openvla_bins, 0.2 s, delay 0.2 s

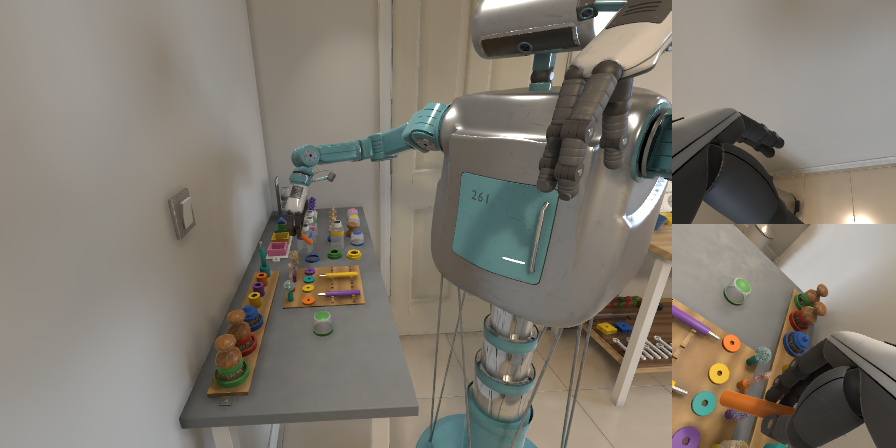R -115 20 1045, -4 86 51, -27 48 -83, 10, tips 14 33 124, 24 58 126, 6 58 126. L 224 -51 308, 5 93 37, 82 -25 52, 96, tips 15 12 123, 21 -106 124, 4 -106 125. Base. Camera 570, -5 -93 -37

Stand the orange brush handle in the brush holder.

113 137 126 134 125 155 0 128 128 128 128 128 128 128 128 128 128 128 128 128 128 128 255 128 128 128 128 128 128 128 128 128 128 128 128
